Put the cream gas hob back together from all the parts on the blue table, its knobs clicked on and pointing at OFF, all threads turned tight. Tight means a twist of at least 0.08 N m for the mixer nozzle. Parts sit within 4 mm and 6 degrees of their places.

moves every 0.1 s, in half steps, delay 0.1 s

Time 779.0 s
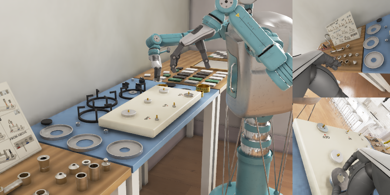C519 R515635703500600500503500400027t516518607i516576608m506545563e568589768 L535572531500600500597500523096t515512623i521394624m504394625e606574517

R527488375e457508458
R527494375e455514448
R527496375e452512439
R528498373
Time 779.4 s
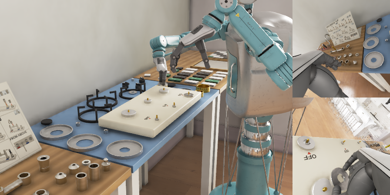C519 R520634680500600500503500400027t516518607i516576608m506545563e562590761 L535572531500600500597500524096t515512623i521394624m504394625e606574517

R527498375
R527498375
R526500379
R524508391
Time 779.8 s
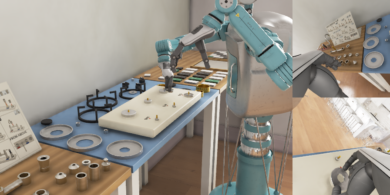C519 R526633654500600500503500400027t516518607i516576608m506545563e551593745 L535572531500600500597500524096t515512623i521394624m504394625e606574517

R521516409
R515520434
R511518454
R505510476
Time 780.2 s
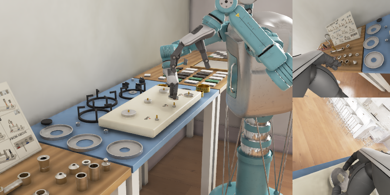C519 R529637636500600500503500400027t516518607i516576608m506545563e547596729 L535572531500600500597500523096t515512623i521394624m504394625e606574517

hold
hold
R499500502
hold
R500508500
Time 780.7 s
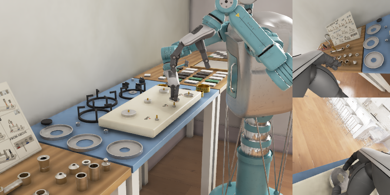C519 R530637634500600500503500400027t516518607i516576608m506545563e546597727 L535572531500600500597500523096t515512623i521394624m504394625e606574517

R500518500e500502500
R500526500
R500524500
R500520500
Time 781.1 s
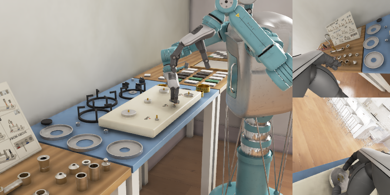C519 R530641634500600500503500400027t516518607i516576608m506545563e547597727 L535572531500600500597500523096t515512623i521394624m504394625e606574517

R500518500
R500516500
R500512500
R500508500
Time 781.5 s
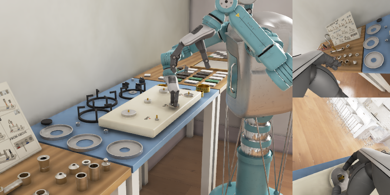C519 R530644634500600500503500400027t516518607i516576608m506545563e548599726 L535572531500600500597500523096t515512623i521394624m504394625e606574517

hold
R500502500
hold
hold
R500502500501498498500t500502500i500497500
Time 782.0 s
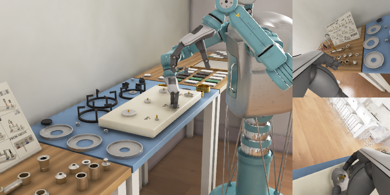C519 R530645634500600500503500400027t516518607i516576608m506545563e548600726 L535572531500600500597500523096t515512623i521394624m504394625e606574517

R500500500t500501500i500499500
R500500500500500500500t500499500i500501500
Rt499498500i500502500
Rt499497501i499503501
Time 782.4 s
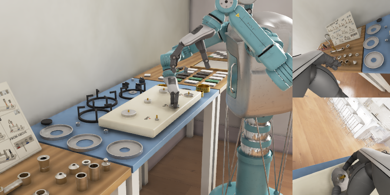C519 R530645634500600500504500400028t516518607i516576608m506545563e548600726 L535572531500600500597500523096t515512623i521394624m504394625e606574517

Rt499496503i499504503m500500501
Rt499494507i499506507m500499505
Rt500495506m500499507
Ri500502504m500499507
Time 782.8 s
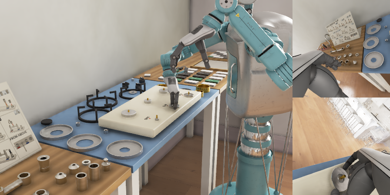C519 R530645634500600500504500400035t515512612i515582613m506544566e548600726 L535572531500600500597500523096t515512623i521394624m504394625e606574517

Rt500498502m500500506
Rt500497502i500502502
Rt499497502
Rt500497501
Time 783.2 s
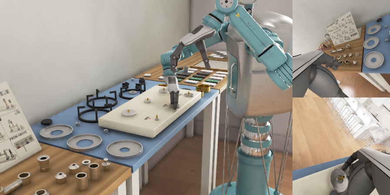C519 R530644634500600500504500400036t515512614i515583615m506543573e548600726 L535572531500600500597500523096t515512623i521394624m504394625e606574517

R500504503i500502501m500500501
R500500503
R499492502t500497500
R498480509500502500500t500499500i500501500
R494466522500508500500t500501500i500500499
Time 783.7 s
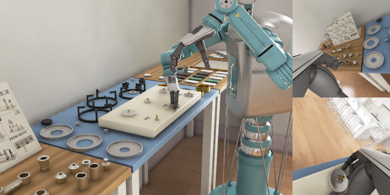C519 R530644634500600500504500400040t515509615i515584617m506543574e547599726 L535572531500600500597500523096t515512623i521394624m504394625e606574517

R490458539500516500500i500499499
R485456556500522500500
R481462576500528500500
R475474595501536498500
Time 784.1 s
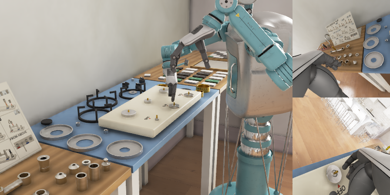C519 R528636642500600500493500400039t515510615i515584616m506543574e548596734 L535572531500600500597500523096t515512623i521394624m504394625e606574517

R473484610501542498500
R471486618500544500500e550482594
R469486621500544500500e556476591
R470488623500546500500e560474584
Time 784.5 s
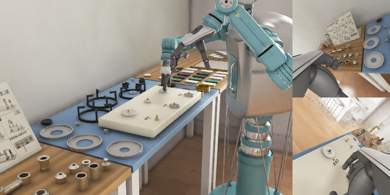C519 R522631664500600500465500406039t515510615i515584616m506543574e556592753 L535572531500600500597500523096t515512623i521394624m504394625e606574517

R470488623501546498500
R471488621501546498500
R469486621500546500500
R469486621500546500500
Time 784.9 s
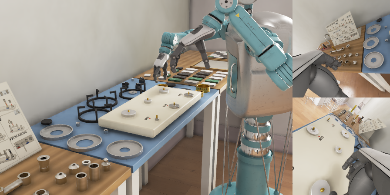C519 R516629690500600500436500423039t515510615i515584616m506543574e569587769 L535572531500600500597500523096t515512623i521394624m504394625e606574517

R469486621501546498500
R469488621503546500500
R470490623502546501500
R470490623500546500500
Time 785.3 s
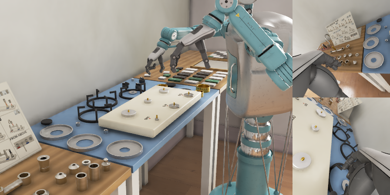C519 R509626715501600500414500448039t515510615i515584616m506543574e581582779 L535572531500600500597500523096t515512623i521394624m504394625e606574517

R470492623500546500500
R469494621502546501500e528478514
R469496621502546501500
R470498623501546498500
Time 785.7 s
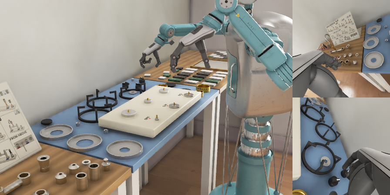C519 R502624744500600499401500484039t515510615i515584616m506543574e591577783 L535572531500600500597500523096t515512623i521394624m504394625e606574517

R472500614501544498500
R474500600502538501500
R480500581502530501500
R484500561502522501500
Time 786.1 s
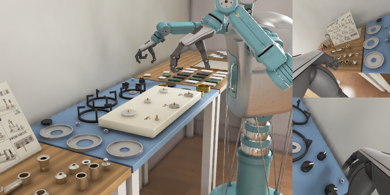C519 R497624765500600499401500511039t515510615i515584616m506543574e591577784 L535572531500600500597500523096t515512623i521394624m504394625e606574517

R490500536502514501500
R495500514
R500500503500502500500
hold
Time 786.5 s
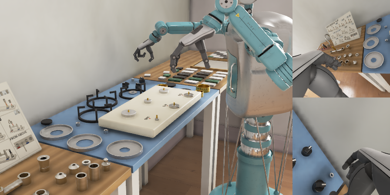C519 R495624774500600500402500522039t515510615i515584616m506543574e590577783 L535572531500600500597500523096t515512623i521394624m504394625e606574517

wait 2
Rt501498502i500503503
Rt502492507i500510508
Rt500485508i500517508
Rt499482505i501517504
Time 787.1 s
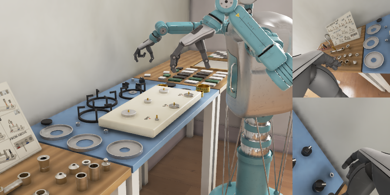C519 R495624774500600499403500522053t516501621i515596623m506543574e590577783 L535572531500600500597500523096t515512623i521394624m504394625e606574517

Rt501488502
Rt502493500
Rt500497500
hold
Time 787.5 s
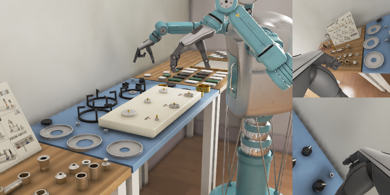C519 R495624774500600499403500522071t517489623i516606624m506543574e590577783 L535572531500600500597500523096t515512623i521394624m504394625e606574517

R497500500t498507501i499497501
R488510505t499512502i499492502
R475522513t500513501i500489501
R460540521t500510500i500488500
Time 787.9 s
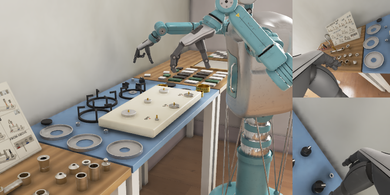C519 R493626775500600499402500522058t515497624i515597626m506543574e588578782 L535572531500600500597500523096t515512623i521394624m504394625e606574517

R448554526t500506500i500489500
R442568529i500488500
R445574529t500502498i500487500
R456564523t500508499i500488500e451522465
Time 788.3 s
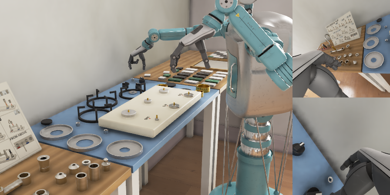C519 R483637780500600499402501522045t515504625i515584625m506543574e580583778 L535572531500600500597500523096t515512623i521394624m504394625e606574517

R470546516t500510500i500489500
R484522510t500511500i500495500
Rt500511500i500496500
Rt500510500
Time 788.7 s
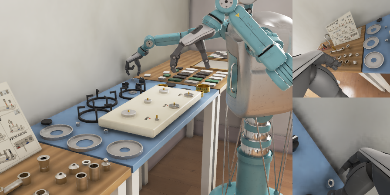C519 R477645783500600499402500522026t515517624i515573625m506543574e572587772 L535572531500600500597500523096t515512623i521394624m504394625e606574517

Rt500500499i500495500m500500499
Rt500499500i500499500m500501500
R498510499t500501500i500499500m500501500
R498524499503500500500t500506500i500496499m500500499
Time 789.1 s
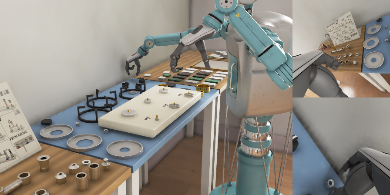C519 R477646783500600500403500522022t515520624i515570626m506544574e572587772 L535572531500600500597500523096t515512623i521394624m504394625e606574517

R498534499t500502500i499500500m500499500
R500532500t500502500i500501500
R500524500m500500501
R500518500
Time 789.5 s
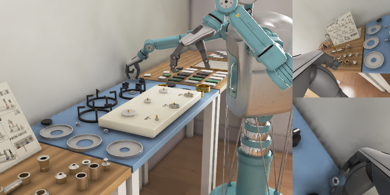C519 R477651783500600501402500522018t515523624i515570625m506543574e571589770 L535572531500600500597500523096t515512623i521394624m504394625e606574517

R500512500
R500506500
hold
hold
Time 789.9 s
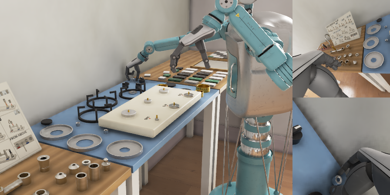C519 R477654783500600501402500522018t515523624i515570625m506543574e571590770 L535572531500600500597500523096t515512623i521394624m504394625e606574517

hold
Rt500505500i500495500
hold
Rt500505500i500495500
Rt500504500i500495500
Rt500504500i500495500
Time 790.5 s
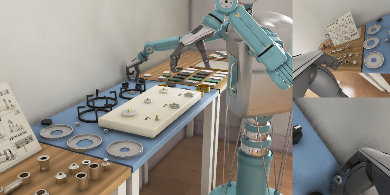C519 R477654783500600501402500522011t515529624i516565625m506543574e571590770 L535572531500600500597500523096t515512623i521394624m504394625e606574517

Rt500504500i500495500
Rt500501500i500499500
Rt500503499i501496499m500500499
Rt500506498i501493498m500500497
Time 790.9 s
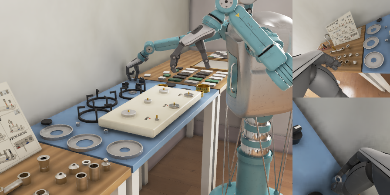C519 R477653783500600501402500522007t516531625i515562626m506543574e571590770 L535572531500600500597500523096t515512623i521394624m504394625e606574517

hold
Rt500507498i501493498m500500497
Rm500500497
Rm500500497
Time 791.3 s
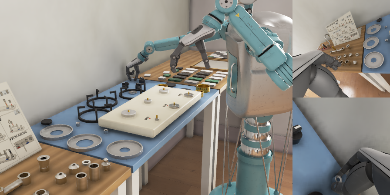C519 R477654783500600501402500522006t516531624i516561626m506544571e571590770 L535572531500600500597500523096t515512623i521394624m504394625e606574517

Rm500500497
hold
Rm500500497
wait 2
R500494500m500501498
